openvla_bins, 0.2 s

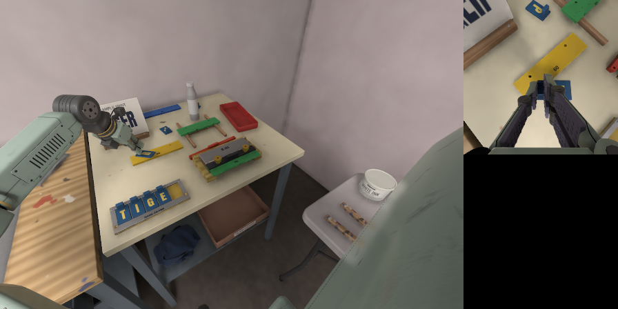R -347 -26 691, 11 34 93, 98 9 -15, 9. Camera 515, 0 -75 -66

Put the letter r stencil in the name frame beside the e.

146 137 114 127 151 144 0
